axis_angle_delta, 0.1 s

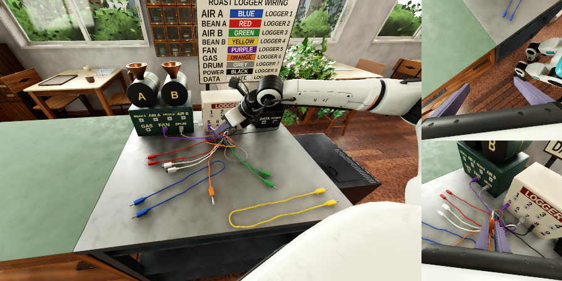R 547 -306 953, 59 18 -79, 29 -96 0, 14. L 327 393 1021, 16 -20 -97, -77 -64 0, 128. Base. Head -29 40. Camera 144 -41 1303, 67 -37 -64, -49 -87 0

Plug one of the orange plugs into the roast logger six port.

right position: 1.2 -1.0 -0.4; rotation: 0.00 -0.06 -1.00 9.0; gripper: 0.0
left position: 0.0 0.0 0.0
base: 0.0 0.0 0.0
